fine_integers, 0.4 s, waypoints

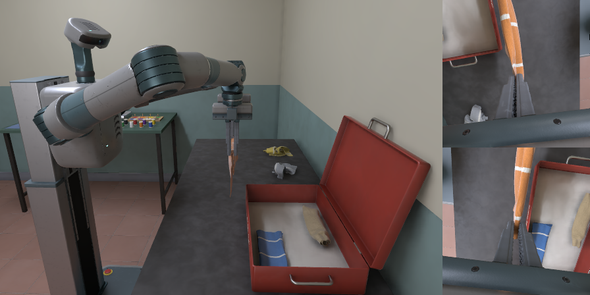R 592 -110 284, 0 2 -100, 100 -1 0, 10. L 593 99 284, 0 -2 -100, -100 1 0, 3. Base. Camera 614 -1096 625, -6 95 -31, 100 6 -1
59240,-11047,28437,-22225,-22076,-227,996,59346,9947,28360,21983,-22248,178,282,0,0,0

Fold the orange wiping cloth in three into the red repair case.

59231,-11000,28445,-22239,-22089,-189,577,59338,10038,28351,21987,-22235,186,0,-6,-5343,-3
